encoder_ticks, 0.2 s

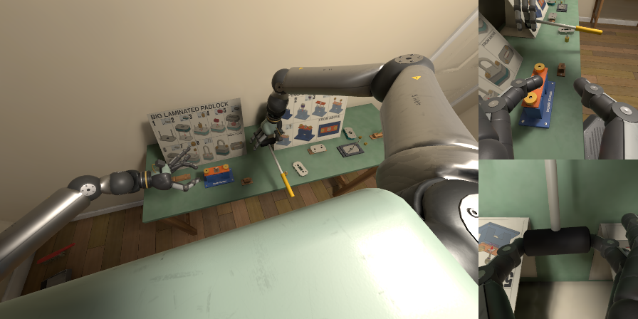R joints 89 45 -110 89 -69 -1 42, 549 -293 978, 0 1 -100, -4 100 1, 69, tips 0 -46 145, 23 77 145, 0 41 147, -23 80 145. L joints 27 58 -52 111 -38 23 125, 429 67 1053, 4 -94 -34, -100 -3 -3, 36, tips 0 28 145, 23 -103 129, 0 -26 146, -23 -98 133. Torso joints 891. Base. Head -16 58. Camera 121 -19 1603, 50 -15 -85, -28 -96 0
3058,2556,799,3066,1264,2040,2530,69,0,-46,145,23,77,145,0,41,147,-23,80,145,2352,2713,1456,3314,1620,2314,3471,36,0,28,145,23,-103,129,0,-26,146,-23,-98,133,891,0,0,2048,1862,2713

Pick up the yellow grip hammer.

3056,2552,801,3057,1261,2048,2532,55,0,-19,140,23,78,145,0,3,136,-23,79,145,2352,2713,1456,3314,1620,2314,3471,36,0,27,145,23,-103,129,0,-26,146,-23,-102,129,891,0,0,2048,1863,2713
